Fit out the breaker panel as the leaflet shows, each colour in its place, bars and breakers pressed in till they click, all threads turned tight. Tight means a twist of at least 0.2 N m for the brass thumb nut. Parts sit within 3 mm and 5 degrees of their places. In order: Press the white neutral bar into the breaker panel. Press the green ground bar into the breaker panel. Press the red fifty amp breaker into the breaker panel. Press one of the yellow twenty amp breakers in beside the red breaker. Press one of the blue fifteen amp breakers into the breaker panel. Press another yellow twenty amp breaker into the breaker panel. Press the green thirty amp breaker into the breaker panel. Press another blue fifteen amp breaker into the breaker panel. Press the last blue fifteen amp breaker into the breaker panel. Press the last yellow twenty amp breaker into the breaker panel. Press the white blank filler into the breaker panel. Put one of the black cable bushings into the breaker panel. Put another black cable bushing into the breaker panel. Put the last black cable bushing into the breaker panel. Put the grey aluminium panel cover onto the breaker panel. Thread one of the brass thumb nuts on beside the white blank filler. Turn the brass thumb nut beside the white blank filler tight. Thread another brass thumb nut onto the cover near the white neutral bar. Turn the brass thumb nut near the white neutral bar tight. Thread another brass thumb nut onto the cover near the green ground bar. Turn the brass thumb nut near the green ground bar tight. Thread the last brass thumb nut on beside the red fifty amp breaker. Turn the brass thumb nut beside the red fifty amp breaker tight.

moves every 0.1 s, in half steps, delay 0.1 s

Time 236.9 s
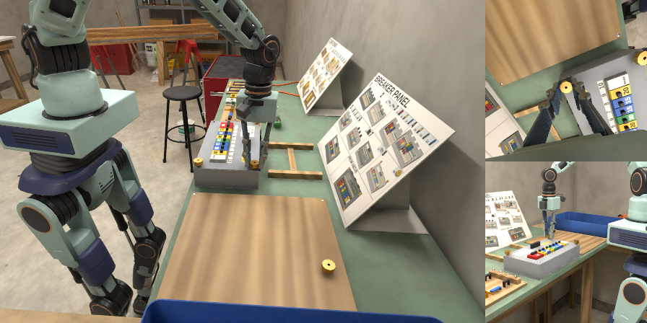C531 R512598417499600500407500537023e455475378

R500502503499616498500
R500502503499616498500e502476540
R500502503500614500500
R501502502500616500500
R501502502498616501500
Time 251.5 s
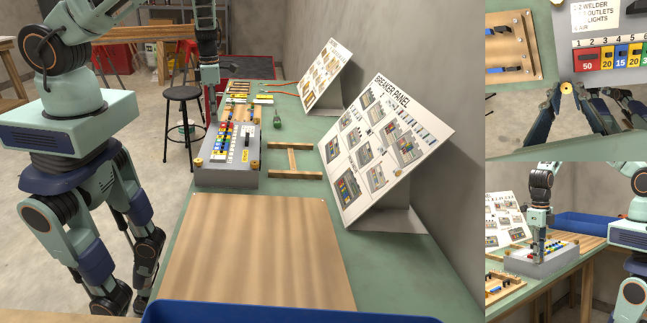C531 R477598492504600499490500401023e473479420

R500504500499620498500
R500504500499618498500e483478535
R500504500499620498500
R500504500500622500500
R498504501499620498500
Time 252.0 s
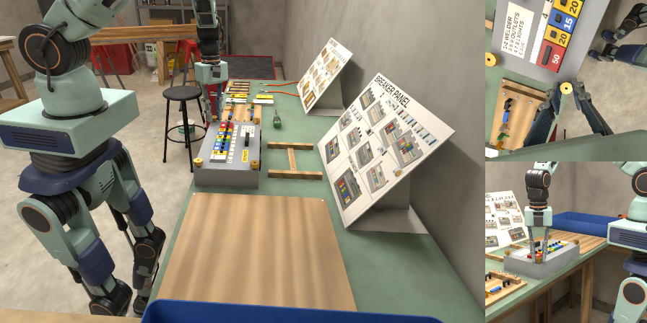C531 R477598492501600496406499465023e468472428

R498504501499618498500e480482527
R500504503500620500500
R500504503500620500500
R500504503499620498500
R500504503499618498500
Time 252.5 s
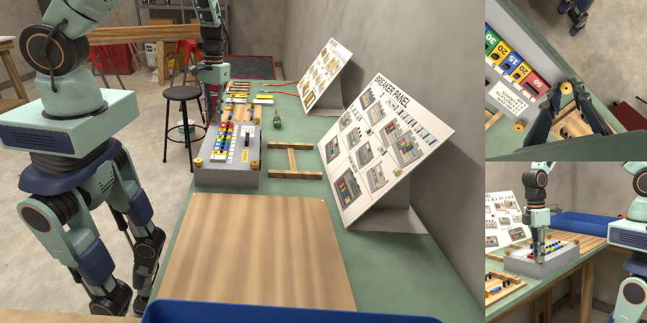C531 R477599492496600497426499567023e462467435

R500504503499622498500e477482522
R500504503499622498500
R500504503499620498500
R500504503499618498500
R500504503499620498500
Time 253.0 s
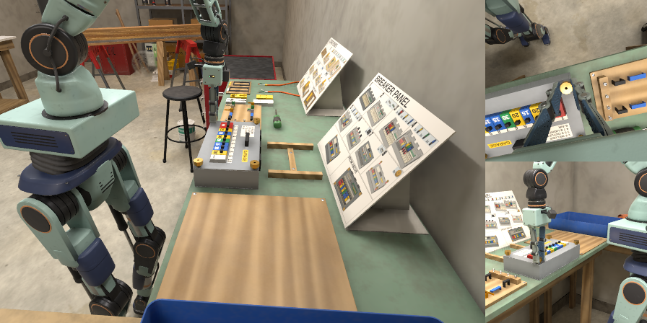C531 R477599492495600502526499597023e454462441

R501504504499622498500
R501504504499618498500
R501504504499620498500e469490532
R501504504499618498500
R502504503500618500500
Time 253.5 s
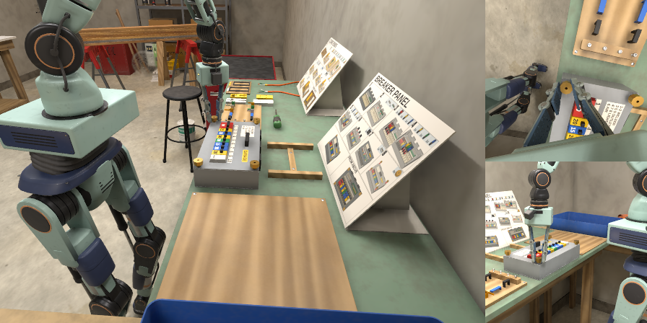C531 R477599492500600505598500520023e446458449

R502504503500612500500
R502504503499572498500
R501504504500526500500
R501504504500506500500
hold
